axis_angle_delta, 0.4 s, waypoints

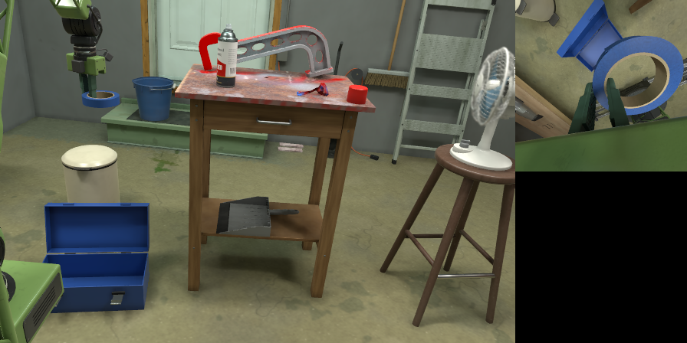R 755 15 801, 0 0 -100, -34 -94 0, 18. Base. Camera -526 -529 1203, 90 -1 -43, 2 -100 8

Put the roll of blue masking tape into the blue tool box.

position: -0.3 2.2 -14.6; rotation: -0.04 0.00 1.00 7.7; gripper: 0.1
base: 0.0 0.0 0.0
